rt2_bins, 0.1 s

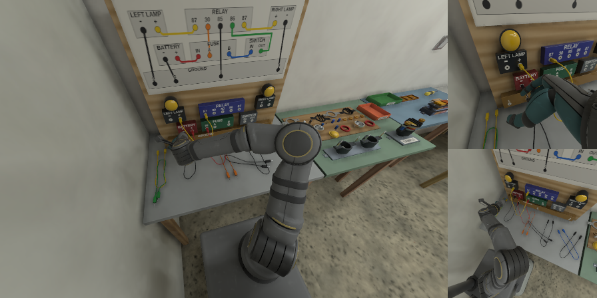R 517 231 198, 46 59 -66, 79 -61 0, 31, tips 12 10 104, 13 69 105, 5 37 62. Base. Head -15 48. Camera 16 139 668, 65 -17 -74, -26 -97 0

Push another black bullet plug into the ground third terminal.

0 124 131 125 130 128 142 158 128 128 128 128 128 128 128 128 128 128 128 128 128 128
